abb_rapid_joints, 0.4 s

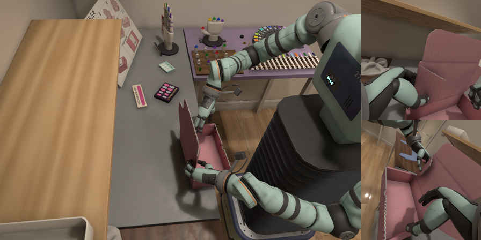R joints 31 31 -30 112 73 -90 31, 438 -78 110, -7 7 -100, 68 73 1, 53, tips 13 7 104, 18 72 105, 4 74 105. L joints 15 13 -9 107 59 -65 58, 496 80 126, 8 -82 -57, -100 -10 0, 14, tips 12 -27 103, 19 -54 105, 3 -54 104. Torso joints 280. Base. Camera 625 476 837, -11 -62 -77, -99 11 5
T_ROB_R: MoveAbsJ [30.9,30.6,-30.1,112.1,72.6,-90.2,31.4], vmax, fine, tool0;
T_ROB_R: g_MoveTo 53.1;
T_ROB_R: Set_thumb [12.8,7.3,104.5];
T_ROB_R: Set_index [17.5,72.4,105.4];
T_ROB_R: Set_middle [3.7,73.8,105.1];
T_ROB_L: MoveAbsJ [14.6,12.8,-9.2,106.9,59.1,-64.8,57.8], vmax, fine, tool0;
T_ROB_L: g_MoveTo 14.2;
T_ROB_L: Set_thumb [11.7,-26.9,103.5];
T_ROB_L: Set_index [18.7,-53.6,104.7];
T_ROB_L: Set_middle [3.1,-53.9,104.4];
Set_torso [280.2];
Set_base [0.0,0.0,0.0];

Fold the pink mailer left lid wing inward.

T_ROB_R: MoveAbsJ [27.9,37.5,-19.2,104.2,92.6,-87.7,25.4], vmax, fine, tool0;
T_ROB_R: g_MoveTo 45.9;
T_ROB_R: Set_thumb [12.8,13.5,104.5];
T_ROB_R: Set_index [17.5,67.5,105.4];
T_ROB_R: Set_middle [3.7,69.7,105.1];
T_ROB_L: MoveAbsJ [11.4,18.5,-5.9,110.3,66.5,-65.7,56.3], vmax, fine, tool0;
T_ROB_L: g_MoveTo 37.9;
T_ROB_L: Set_thumb [13.2,-14.3,104.0];
T_ROB_L: Set_index [17.8,-62.7,104.9];
T_ROB_L: Set_middle [3.1,-62.5,104.6];
